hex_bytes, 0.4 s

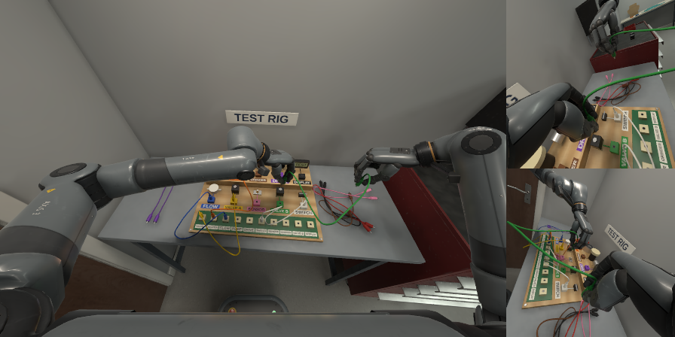R 332 407 314, -23 97 -6, -78 -15 61, 2, tips 16 36 123, 24 57 125, 6 53 124, -14 43 56. L 106 457 353, 21 97 -12, -84 11 -53, 3, tips 17 -38 123, 24 -58 125, 6 -57 125, -13 -42 57. Base. Head 0 49. Camera 644, 0 75 66, 100 0 0

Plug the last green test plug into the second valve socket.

75A7399E9851827879FFF8008008008007F37FC80080580C80080080081E7F08527F97ED802FFF800800800800800800800800800800800800800800800800800
